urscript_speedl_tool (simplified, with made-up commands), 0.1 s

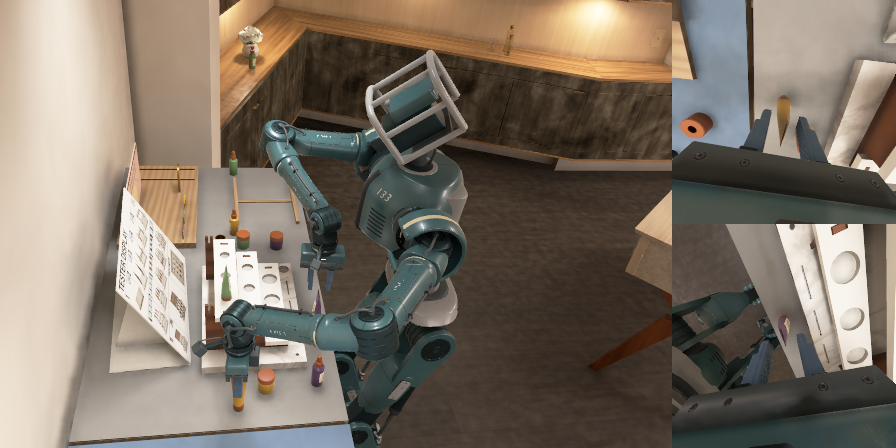R 65 1076 1237, 0 100 0, -100 0 -2, 36. L -108 1126 932, 1 100 0, -4 0 100, 36. Base. Camera 1188, 6 58 82, 99 -10 0

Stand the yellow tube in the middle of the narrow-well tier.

right: speedl(in_tool([0.000, 0.000, 0.000, 0.00, 0.00, 0.00]), a=5)
right: rq_move(172)
left: speedl(in_tool([0.000, 0.000, 0.003, 0.00, 0.00, 0.00]), a=5)
left: rq_move(254)
set_base([0.000, 0.000, 0.00])
